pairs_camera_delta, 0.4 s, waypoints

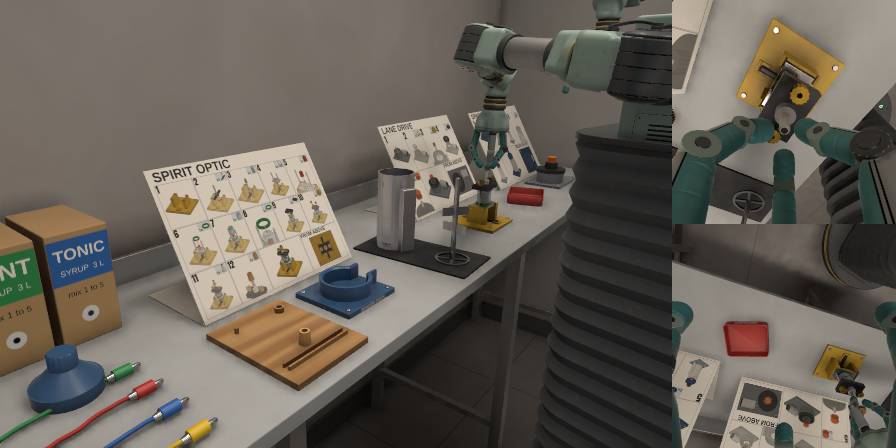R 737 -379 1397, 0 95 31, -79 19 -58, 142, tips 0 -82 147, 71 41 147, -71 41 147. L 423 -168 1388, -3 95 31, 94 -7 33, 20, tips 0 18 147, 15 -9 146, -16 -9 146. Base. Camera 458, -1 -95 -32

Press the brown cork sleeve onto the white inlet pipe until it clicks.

R: position x=+0 y=+0 z=-1 rotation rx=+0.0 ry=+0.0 rz=+0.0 | L: position x=-37 y=-43 z=-68 rotation rx=+0.8 ry=-8.4 rz=-5.2 grip=-1 thumb thumb_x=+0 thumb_y=+0 thumb_z=+0 index index_x=+0 index_y=-1 index_z=+0 middle middle_x=+0 middle_y=+0 middle_z=+0 | base forward=+0 left=+0 turn_left=+0.0
